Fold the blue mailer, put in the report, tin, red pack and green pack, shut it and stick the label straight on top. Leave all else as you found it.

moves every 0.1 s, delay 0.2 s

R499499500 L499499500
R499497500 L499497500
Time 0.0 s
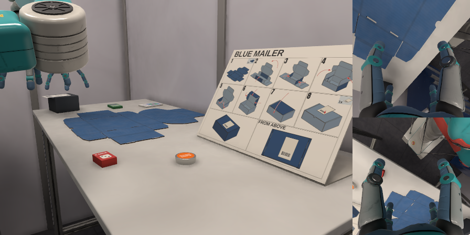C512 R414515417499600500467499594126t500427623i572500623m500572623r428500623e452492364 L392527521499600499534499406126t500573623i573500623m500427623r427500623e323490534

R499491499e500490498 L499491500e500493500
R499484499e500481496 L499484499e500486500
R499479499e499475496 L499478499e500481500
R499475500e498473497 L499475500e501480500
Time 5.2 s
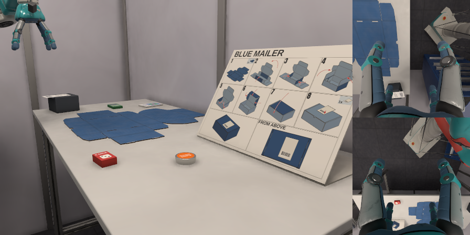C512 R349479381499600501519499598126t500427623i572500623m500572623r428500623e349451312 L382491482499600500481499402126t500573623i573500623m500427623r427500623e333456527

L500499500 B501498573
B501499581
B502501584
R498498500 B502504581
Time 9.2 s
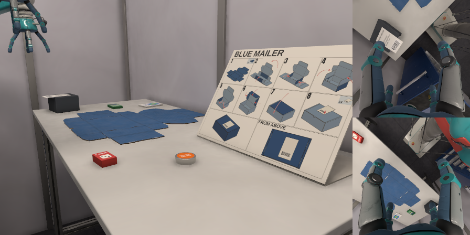C512 R385479458499600500448499586126t500427623i572500623m500572623r428500623e432451410 L342491555499600499552499415126t500573623i573500623m500427623r427500623e272456553

R500503509505505502500
R500504512507507503500
R501505516509509504500e504503495
R502505520511510504500e505503494
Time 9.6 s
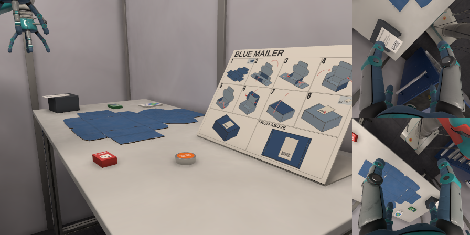C512 R385480462497600506454493588126t500427623i572500623m500572623r428500623e432452409 L342491555499600499552499415126t500573623i573500623m500427623r427500623e272456553

R503504523513511505500e504507496
R504504525514512506500e506508493
R506504528516513507500e506511493
R507502530518514508500e507511491
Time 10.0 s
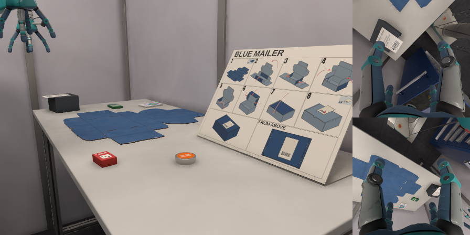C512 R386483473492596527472472592126t500427623i572500623m500572623r428500623e435455407 L342491555499600499552500415126t500573623i573500623m500427623r427500623e272456553

R508500531519514509500e507511491
R510498532520513510500e508513490
R512494532522513510500e507514489 Le500501500
R513493530523512511500e508515487
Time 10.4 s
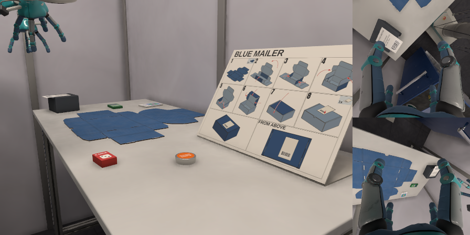C512 R390483487488583554496445584126t500427623i572500623m500572623r428500623e437460403 L342491555499600499552500415126t500573623i573500623m500427623r427500623e272457553

R513490528524510511500e508515486
R513489524525507511500e507516486
R511487520525505512500e507517485
R509485515525502512500e506517485
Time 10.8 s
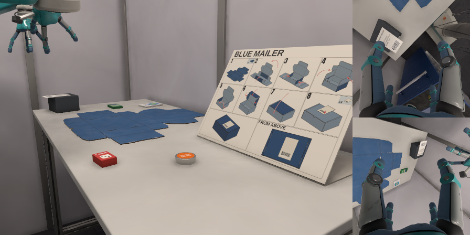C512 R395480499487561578516424563126t500427623i572500623m500572623r428500623e439465399 L342491555499600499552499415126t500573623i573500623m500427623r427500623e272457553

R505484509525499511500e505518485
R502479503526495507500e505516484
R498473498527491498500e505511485
R493466494528489489500e504503489
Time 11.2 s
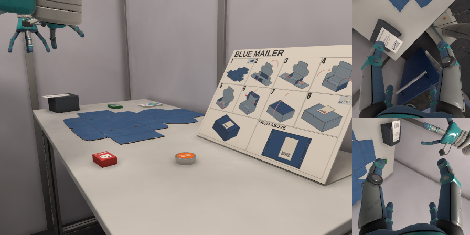C512 R399473505481526595531410531126t500427623i572500623m500572623r428500623e442471393 L342491555499600499552499415126t500573623i573500623m500427623r427500623e272456553

R486465488528486483500e504498490
R481471482526484479500e504497490
R477481478523483476500
R476492477519483473500
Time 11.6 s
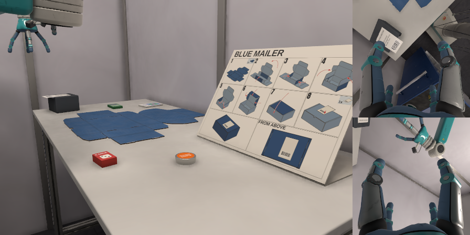C512 R395459502464492593511401496126t500427623i572500623m500572623r428500623e444473388 L342491555499600499552499415126t500573623i573500623m500427623r427500623e272456553

R476503476517483470500e503493493
R479513475514483468500e503495492
R483524475510483467500e502496494
R489532476507483465500e502493494
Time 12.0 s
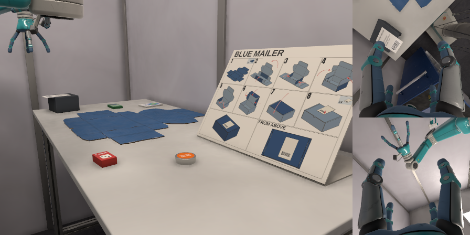C512 R383459490435492575471411465126t500427623i572500623m500572623r428500623e446470383 L342491555499600499552499415126t500573623i573500623m500427623r427500623e272456553

R496539477504485465500e502493494
R505543478501487465500e502492494
R513545479499488465500e502494493
R521545481497490465500e501493496
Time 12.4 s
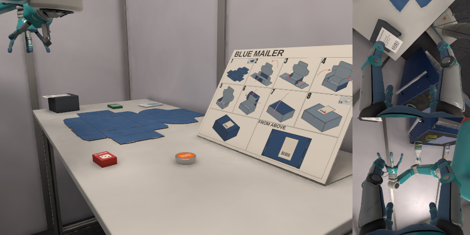C512 R381477479423525559441437449126t500427623i572500623m500572623r428500623e447467380 L342491555499600499552500415126t500573623i573500623m500427623r427500623e272457553

R529544482495492465500e501492496
R536541483493494466500e501493496
R541536484492496468500e501493495
R545530484492498469500e501493495
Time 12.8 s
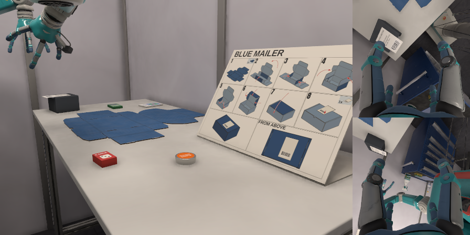C512 R392495472436561547425465444126t500427623i572500623m500572623r428500623e448465378 L342491555499600499552500415126t500573623i573500623m500427623r427500623e272457553

R547524484492499471500e501494495 Le501502500
R547519484492501473500e501496496 Le500501500
R546513485492502474500e501495496 Le500498500
R543509485492503476500e501495497
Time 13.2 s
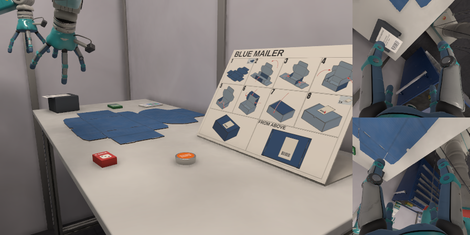C512 R413509465469587537417494444126t500427623i572500623m500572623r428500623e448463376 L342491555499600499552500415126t500573623i573500623m500427623r427500623e272457553

R540504486493503479500e501495496
R537501488494504481500e501497496
R534498488495504483500e500497499
R528497489495504485500e500497499
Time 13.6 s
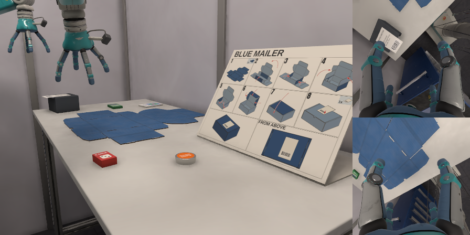C512 R432512458501596527417516447126t500427623i572500623m500572623r428500623e448461374 L342491555499600499552499415126t500573623i573500623m500427623r427500623e272457553

R523496491496503488500e500497499
R518496493497503490500e501500498
R514495494498502492500
R509497495499501495500
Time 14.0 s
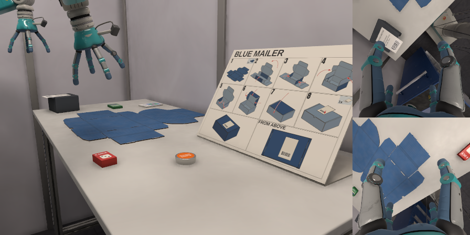C512 R446511453524595520419531450126t500427623i572500623m500572623r428500623e449460372 L342491555499600499552499415126t500573623i573500623m500427623r427500623e272456553

R504499497499501497500
R501498499
R499498500500500500500
hold
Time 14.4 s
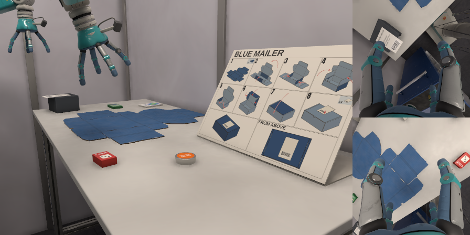C512 R449511452529594518420534451126t500427623i572500623m500572623r428500623e449459372 L342491555499600499552500415126t500573623i573500623m500427623r427500623e272456553

hold
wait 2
R499498499
R499497499
hold
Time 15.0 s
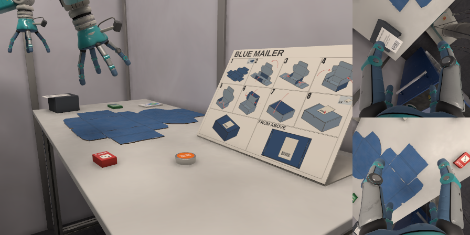C512 R448511452529594518420534451126t500427623i572500623m500572623r428500623e449459372 L342491555499600499552499415126t500573623i573500623m500427623r427500623e272456553

hold
R507502505501500499500 L514505502499493497500e508505503
R515506511502500497500 L529512505498487493500e520514507
R520509514502500497500 L538515507498484492500e523519508
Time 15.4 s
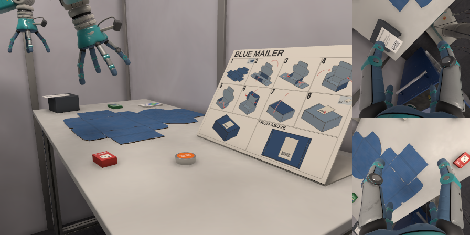C512 R448510452529594518420534451126t500427623i572500623m500572623r428500623e449459372 L342491555499600499552499415126t500573623i573500623m500427623r427500623e272456553

R521509515502500497500 L539515508499483492500
R519510513502500496500 L537515506499483492500
R517507513502500496500 L536514505498483491500
R516508512502500497500 L536515506498483491500
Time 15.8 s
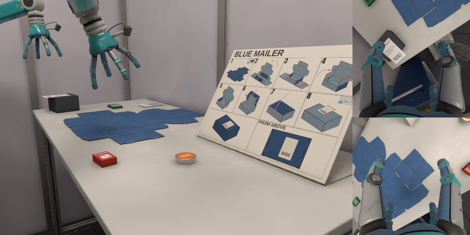C512 R458515459533592521422539452126t500427623i572500623m500572623r428500623e448463376 L359498558511599498572490431126t500573623i573500623m500427623r427500623e284465557

R517507513502500497500 L537515507499483491500
R520508513503500496500 L537514506499484491500
R521509514503500496500 L536514506498484492500
R519509514502500496500 L535514506498484492500
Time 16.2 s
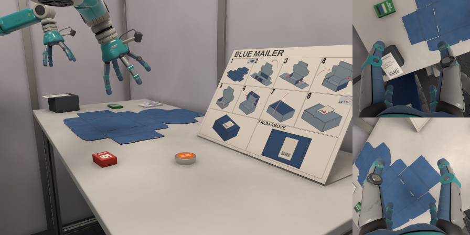C512 R465519464538590523424544453126t500427623i572500623m500572623r428500623e447466380 L376505561524597500585479451126t500573623i573500623m500427623r427500623e294473558

R517507513502500497500 L535514506499484492500
R517507512502500497500 L536515506499484492500
R517507512502500497500 L537515505499483491500
R517507512502500497500 L537514505498483491500
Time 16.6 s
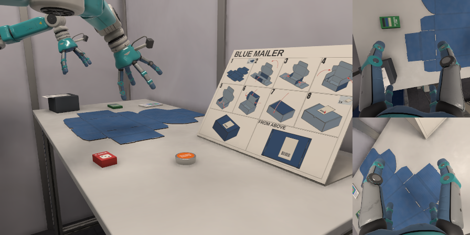C512 R473523470542587526426549454126t500427623i572500623m500572623r428500623e446468384 L390511564533594503591469471126t500573623i573500623m500427623r427500623e302478557

R517507512503500496500 L535514506498484492500
R518508513503500496500 L534514506499484492500
R520509514502500496500 L535514505499484492500
R518509513502500497500 L537515505498484492500
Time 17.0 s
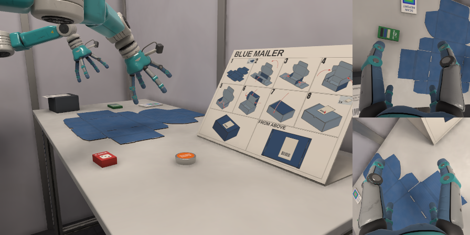C512 R481527475545585528428553456126t500427623i572500623m500572623r428500623e444472389 L406518566542590510591458495126t500573623i573500623m500427623r427500623e313484554

R515510511502500497500 L538515506498483491500
R513510509502500497500 L537514506499483492500
R512511509502500497500 L535514505499484492500
R512514509 L533517505499485492500
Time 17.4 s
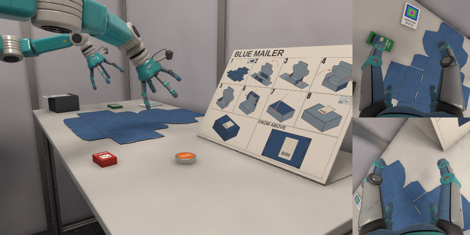C512 R490532481550581531431558457126t500427623i572500623m500572623r428500623e439476398 L425526570549584521582447521126t500573623i573500623m500427623r427500623e329490547

R511517508501500498500 L530524505499486493500
R506519505 L522530503499490495500
R501519501 L513533501500494497500
R499511499 L505522501501497498500
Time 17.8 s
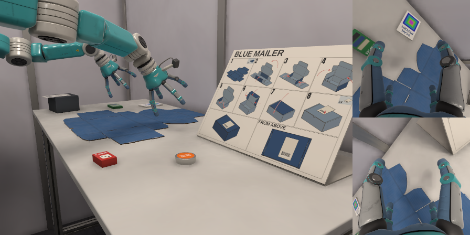C512 R495538485551580532432561458126t500427623i572500623m500572623r428500623e434480405 L438534572552580529571440537126t500573623i573500623m500427623r427500623e339493541

hold
hold
hold
R499499500
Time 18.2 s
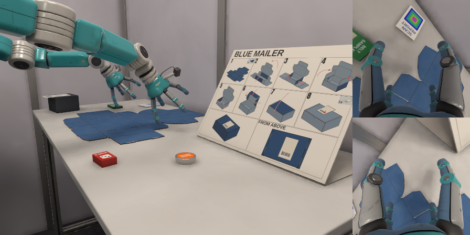C512 R495544485552579532433561458126t500427623i572500623m500572623r428500623e431483408 L441544573553579532567438541126t500573623i573500623m500427623r427500623e343496536

hold
L499497499
hold
hold
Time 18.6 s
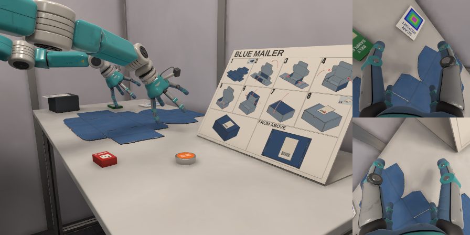C512 R495544485552579532433561458126t500427623i572500623m500572623r428500623e431483408 L441544573553579532567438541126t500573623i573500623m500427623r427500623e343496536

L499498500
hold
R499499499 L499499500
R500506498 L498505500
